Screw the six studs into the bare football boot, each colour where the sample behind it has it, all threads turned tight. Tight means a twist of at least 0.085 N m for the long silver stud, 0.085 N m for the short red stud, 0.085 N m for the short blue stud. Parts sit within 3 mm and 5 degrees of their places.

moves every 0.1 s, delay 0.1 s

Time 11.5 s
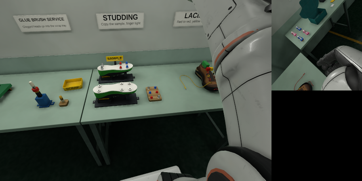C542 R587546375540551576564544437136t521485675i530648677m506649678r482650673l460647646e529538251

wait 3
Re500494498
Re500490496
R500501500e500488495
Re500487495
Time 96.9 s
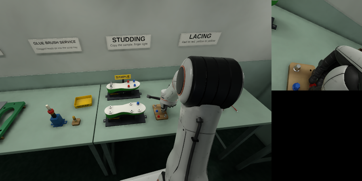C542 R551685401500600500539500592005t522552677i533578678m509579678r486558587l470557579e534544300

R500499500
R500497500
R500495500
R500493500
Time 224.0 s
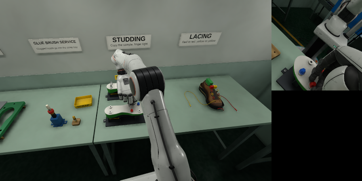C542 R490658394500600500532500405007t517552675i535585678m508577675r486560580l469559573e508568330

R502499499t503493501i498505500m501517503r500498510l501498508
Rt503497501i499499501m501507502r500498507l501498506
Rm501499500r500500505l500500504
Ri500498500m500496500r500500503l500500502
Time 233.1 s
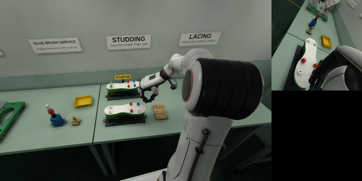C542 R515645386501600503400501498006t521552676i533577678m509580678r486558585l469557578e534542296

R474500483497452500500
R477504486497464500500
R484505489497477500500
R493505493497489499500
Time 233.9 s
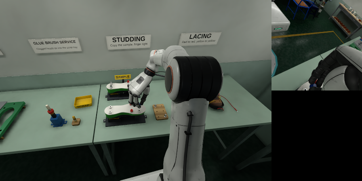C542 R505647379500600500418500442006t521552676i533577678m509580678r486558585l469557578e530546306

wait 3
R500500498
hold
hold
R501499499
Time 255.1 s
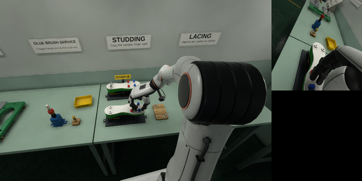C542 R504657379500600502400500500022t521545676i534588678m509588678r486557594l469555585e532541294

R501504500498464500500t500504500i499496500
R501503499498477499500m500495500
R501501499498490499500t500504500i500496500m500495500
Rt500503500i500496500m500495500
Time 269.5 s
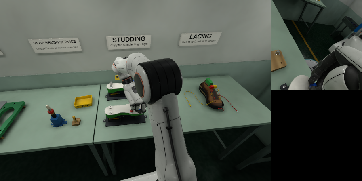C542 R505658379501600501549500413003t521553677i534577678m508578678r485561579l469559572e514553315

R502499498499552502500
R502499498500548502500t502509498i499496499m500494497
R502499498500539502500t501504499i499499500m500498499
R501499498500528502500t501500500i500501500m500501500
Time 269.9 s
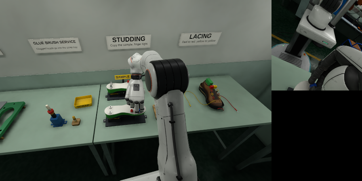C542 R505658379502600500481500402004t520553677i534576678m508578678r485561579l469559572e521555319

R501499498501515502500t501499500i500502500
R500499499501506502500t501499500i500503500m500502500
Rt501498500i500503500m500503500
Rt501497499i500505500m500505500r500500501l500500501
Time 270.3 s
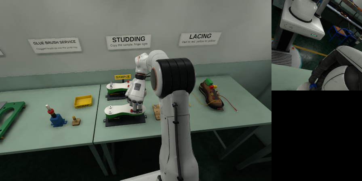C542 R505658379501600500467500405009t520550677i534579678m508581678r485561579l469559572e523554318

Rt502493499i500510500m500508500r500499502l500500504
Rt501495500i500508500r500497509l501497507
Ri500504500r500498505l501498505
R501499499500496500500r500498509l502496505
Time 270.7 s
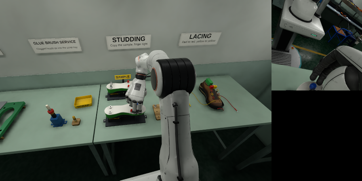C542 R505658379500600500468500405023t521544677i534588678m508588678r486558586l469557579e523554318

R501498499500485500500t500501500m501500500r500499507l501498504
R500497499500472500500
R499497499500459500500r500500503l501500502
R499498499500450499500l501501502
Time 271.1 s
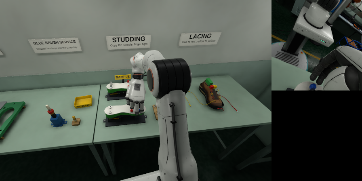C542 R505657379499600500506500400022t521545677i534588678m509588678r486557593l469555583e519555318

R499498499500446499500
R499498500500444499500
R500499499500446499500
R500499499500446498500
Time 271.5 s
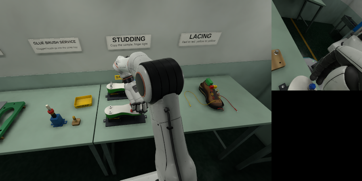C542 R505657379499600500577501436022t521545677i534588678m509588678r486557594l470556584e512550309

R500498499501445499500
R500498499501445499500
R501498498501445499500
R500499498500446500500
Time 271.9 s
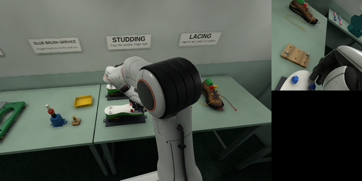C542 R505657379500600500599500514022t521545677i534588678m509588678r486557594l470556584e516542292

R500499498500446500500
R501498499501447500500
R501498498501449501500
R500498498502453501500
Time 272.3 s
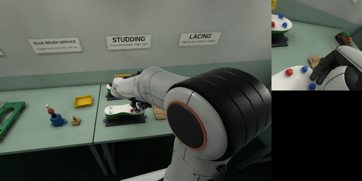C542 R505658379500600498560501580022t521545677i534588678m509588678r486557594l470556584e527537273

R500498498502462501500
R501499498501471501500
R501499499501475501500
R501498500501479501500
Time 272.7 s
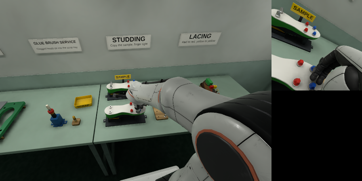C542 R505658378501600499514501599022t521545677i534588678m509588678r486557594l470556584e531537264

R501498500501483501500
R501499500501485501500
R501499500501487501500
R501499500500488501500
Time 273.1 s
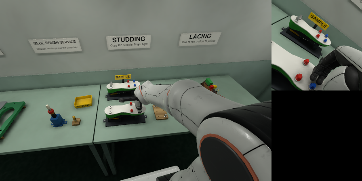C542 R505658378500600500490500600022t521545677i534588678m509588678r486557594l470556584e531537262

R501499500500489500500
R501499501500489500500
R500499500500489500500
R501499500500487500500
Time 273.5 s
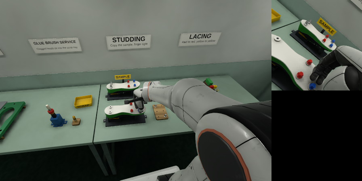C542 R505657379501600500474501596022t521545677i534588678m509588678r486557594l470556584e531537263

R501500499500486501500
R500500500500486501500
R500500500500484500500
R500499500500481500500
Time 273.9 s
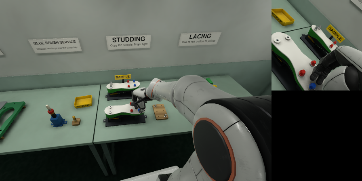C542 R504657379501600500453501588022t521545677i534588678m509588678r486557594l470556584e530537266

R501499500500477501500
R501499500500473501500
R501500500499470500500
R501501500499463500500
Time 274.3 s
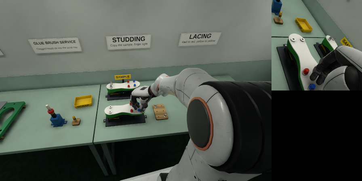C542 R504657379501600500422500563022t521545677i534588678m509588678r486557594l470556584e531537275

R502501500499456500500
R502502501499451500500
R501504501498449500500
R501505501498455500500
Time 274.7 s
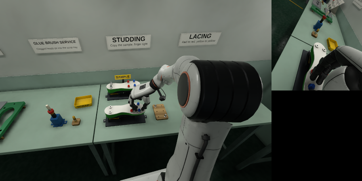C542 R504657379500600502400500497022t521545677i534588678m509588678r486557594l470556584e532542295

R501504501498466500500
R500502499498478499500t500505500i500496500m500494499
R501501498498490499500m500494500
R501501498t500505500i500495500m500495500
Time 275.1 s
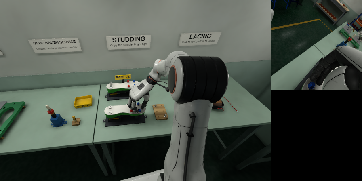C542 R504658380499600501407500462014t521549677i534585678m509584678r486557594l470556584e531546306

Rt500505500i500495500m500495500
Ri500495500m500495500
Rt500499500i499500500m500495500
Rt500499500i499501500m500495500
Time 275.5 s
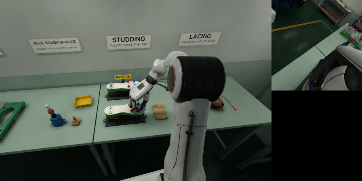C542 R504658380500600500407500462008t521551677i534582679m509578678r486557594l470556584e531546306

Rt501506498i499496499m500498499
Rt502515496i499491498m499495497r500500497l500500497
Rt502521493i498489496m499492495r500500496l501500496
Rt502520493m499491495r500500496l501501496
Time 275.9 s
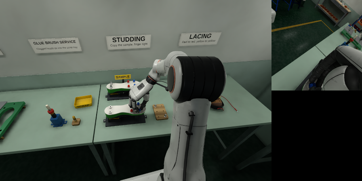C542 R504658380500600500407500462005t521553676i534580678m509577678r486557591l470556582e531546306

Ri498490496r500500496l501501496
Rt503519494r500500496
Rr500501496l501501497
Rr500501496l500501497
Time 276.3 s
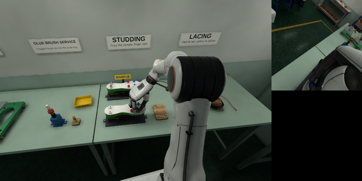C542 R504659380500600500407500462004t520553676i534580678m509577678r486557586l470557578e531546306

R501500499500505500500
R501500499500515500500r500501496l500501497
R501500499500528500500t504521493i497487496r500501496l500501497
R501501498501542500500t504523492i497485495m500493497
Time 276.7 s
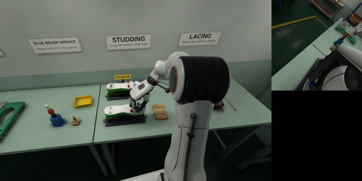C542 R504659380500600499401500484002t520554676i534581678m508574676r486559582l469558574e532544301

R501501498501550499500t505526490i496484494m500492496r499502498l500501498
R501501498501553499500
R501502498502549500500i496484494m499493497r499502499
R501502497502542500500
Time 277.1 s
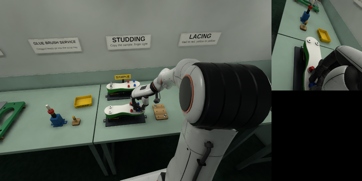C542 R505659380500600499417501556001t520554676i534581678m509573676r485560580l469560572e531538281

R500501497501535500500
R500501498501530499500
R500502499501524499500
R500501499501520499500
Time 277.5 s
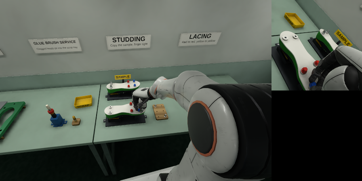C542 R505659379499600499450500587001t519555676i534581678m508573676r485561580l469560572e530537269

R500501499501517499500
R500502499501515499500t507525490i496483493m500496498
R501502499500513499500
R501501499500511499500
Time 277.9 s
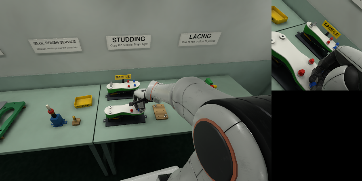C542 R505659379499600500472500596000t518556675i535581678m508572676r485561580l469560572e531537264

R500501500500510499500
R500501500500511500500t509524491i495482493
R501502499500511500500
R501502499500511499500
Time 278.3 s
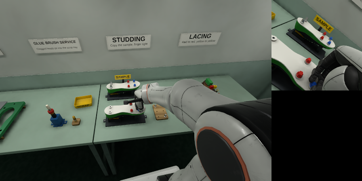C542 R505659379499600500488500599000t518556675i534581678m508572676r485561580l469560572e531537263

R500502499499512499500
R501501499499513499500
R501502499499516499500
R501502499500520499500t510524491m500497499
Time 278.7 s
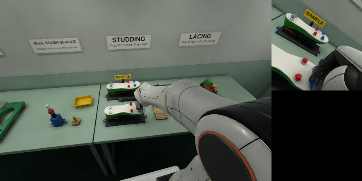C542 R505659379500600500509500600000t518556675i534581678m508572676r485561580l469560572e531537264

R501501500500522499500
R501501500499529499500
R500501500499539499500t510525491i496480492m500498499
R500501499499545499500
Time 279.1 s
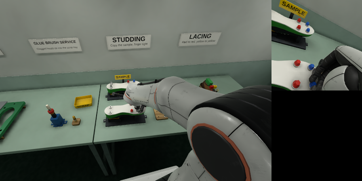C542 R505659379499600500552500586000t519556676i534581678m508572676r485561580l469560572e529537270

R501501499499549499500
R501502499499551499500
R500501500499553499500t511525490
R500501500498554499500
